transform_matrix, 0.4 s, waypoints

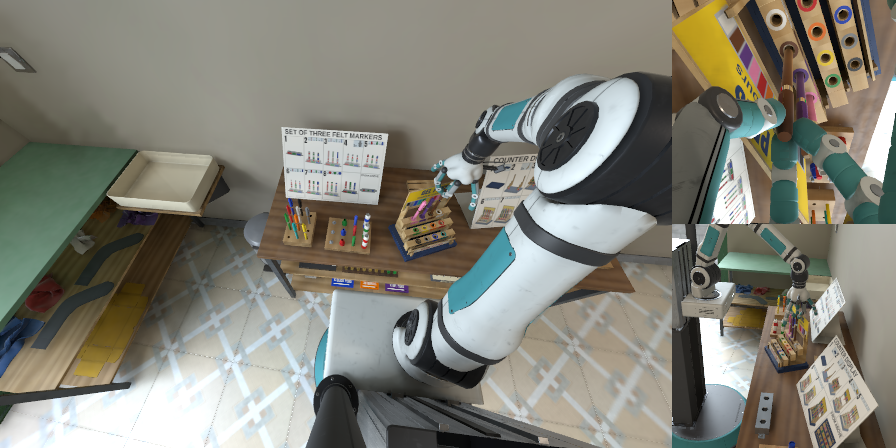R 525 -117 256, 3 6 -100, -59 81 3, 9, tips 0 -13 145, 89 -29 145, 7 10 146, -7 10 146, -89 -29 145. Base. Camera 10 193 844, 51 5 -86, 10 -99 0
matrix: -0.806 -0.590 0.033 0.525 -0.588 0.807 0.057 -0.117 -0.060 0.027 -0.998 0.256; gripper: 0.009; thumb: 0.000 -0.013 0.145; index: 0.089 -0.029 0.145; middle: 0.007 0.010 0.146; ring: -0.007 0.010 0.146; little: -0.089 -0.029 0.145
base: 0.000 0.000 0.000

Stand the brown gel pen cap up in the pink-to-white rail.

matrix: -0.806 -0.591 0.033 0.524 -0.589 0.806 0.057 -0.117 -0.060 0.026 -0.998 0.246; gripper: 0.000; thumb: 0.000 -0.004 0.140; middle: 0.002 0.003 0.141; ring: -0.002 0.004 0.142; little: -0.090 -0.029 0.145
